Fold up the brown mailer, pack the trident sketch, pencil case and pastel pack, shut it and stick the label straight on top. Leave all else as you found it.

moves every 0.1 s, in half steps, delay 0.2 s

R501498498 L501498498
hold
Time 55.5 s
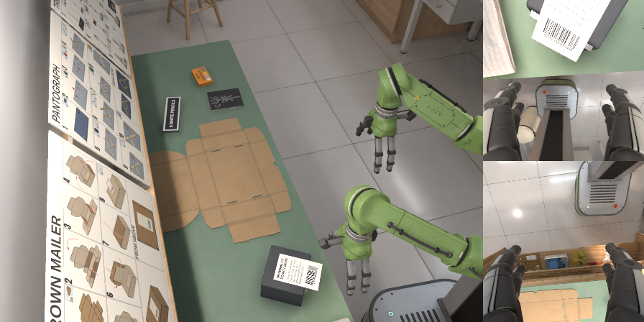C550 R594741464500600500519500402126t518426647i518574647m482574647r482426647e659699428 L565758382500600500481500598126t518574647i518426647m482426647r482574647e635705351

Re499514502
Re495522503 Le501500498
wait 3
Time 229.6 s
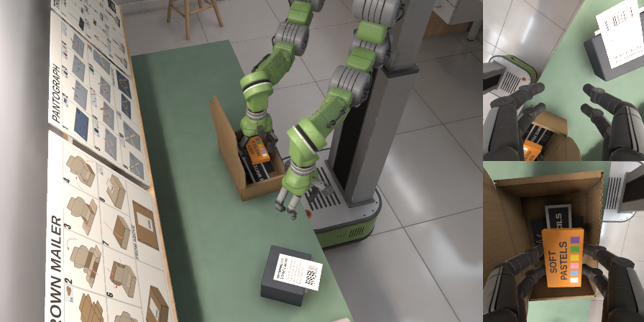C550 R508763481500600501595500530052t519466646i518534646m482534646r482466646e537706552 L535744418500600500432500426059t518537646i518463646m482463647r482537647e572698484

R502534504
R502514501
hold
hold
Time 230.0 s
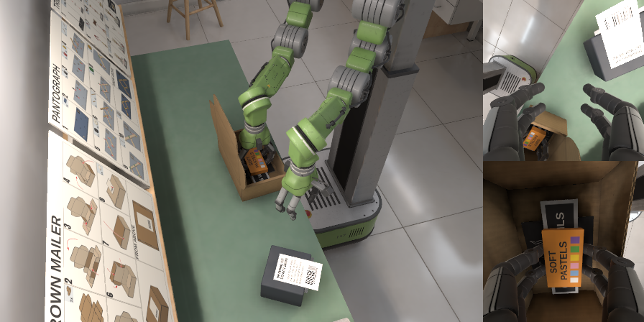C550 R507773481500600500595500530052t519466646i518534646m482534646r482466646e538708552 L535744418500600500432500426059t518537646i518463646m482463647r482537647e572698484

hold
Rt500507498i500489498m500489498r500511498
Rt500499500i500499500m500499500r500501500
Ri500501500m500501500r500499500
Rt500499500i500501500m500501500r500499500
Rt500498500i500502500m500502500r500498500
Rt500498500i500502500m500502500r500498500
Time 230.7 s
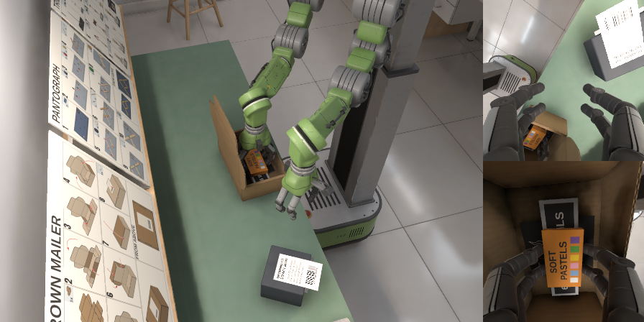C550 R507773481500600500595500530057t519463646i518537647m482537646r482464646e538708552 L535744418500600500432500426059t518537646i518463646m482463647r482537647e572698484

Rt500492500i500508500m500508500r500492500
Rt500490500i500510500m500510500r500490500
R502498504
hold
hold
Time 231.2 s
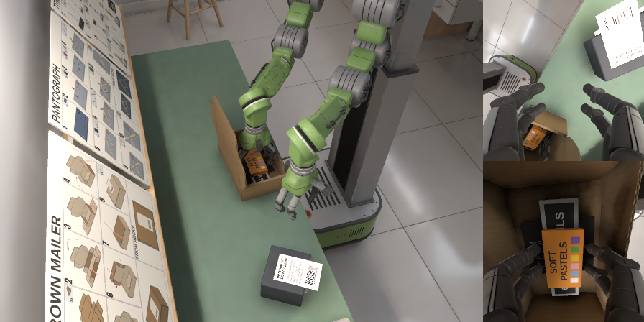C550 R507774481500600500595500530077t519453646i518546647m482546647r482454647e538708552 L535744418500600500432500426059t518537646i518463646m482463647r482537647e572698484

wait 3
R502478501
R503444503
R503416505
R505410512
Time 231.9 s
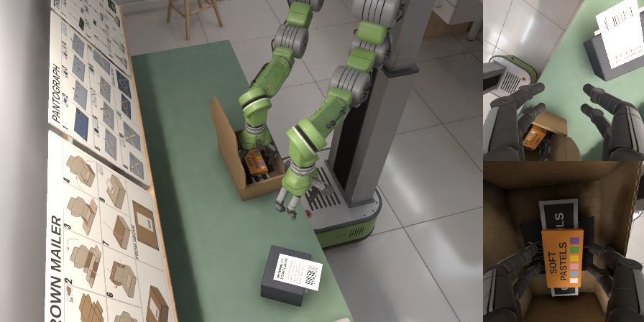C550 R507771481500600500595500530078t519453646i518547647m482547647r482453646e538708553 L535744418500600500432500426059t518537646i518463646m482463647r482537647e572698484

R498422533
R488446569
R479470598
R476482611
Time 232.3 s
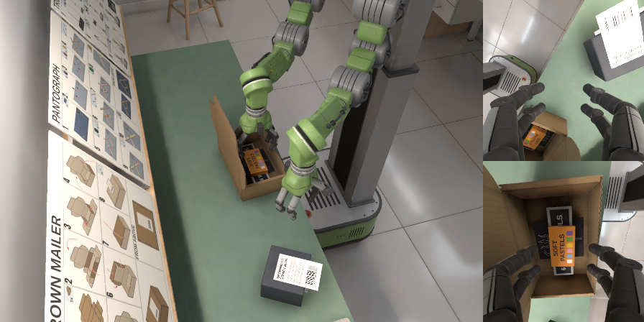C550 R507754485500600499595501530078t519453646i518547647m482547646r482453646e538708557 L535744418500600500432500426059t518537646i518463646m482463647r482537647e572698484

R473486611
R475488610
R476488608
R476488608
